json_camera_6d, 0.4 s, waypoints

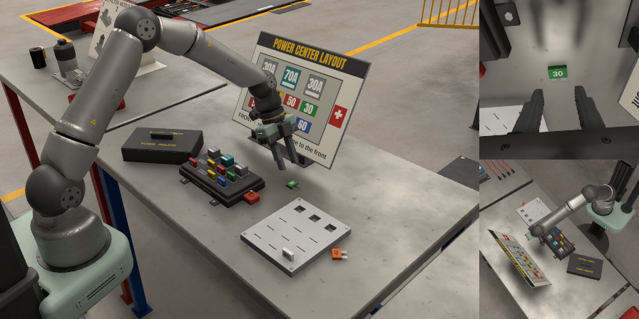R 131 8 1262, 32 92 22, 75 -39 53, 37. Base. Camera 767, -5 -84 -54
{"arm": {"position": [0.131, 0.008, 1.262], "rotation": [-0.571, 0.007, 0.821, 0.754, -0.390, 0.528], "gripper": 0.037}, "base": [0.000, 0.000, 0.000]}

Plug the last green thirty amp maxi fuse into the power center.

{"arm": {"position": [0.124, 0.012, 1.279], "rotation": [-0.294, 0.517, 0.804, 0.753, -0.392, 0.528], "gripper": 0.037}, "base": [0.000, 0.000, 0.000]}
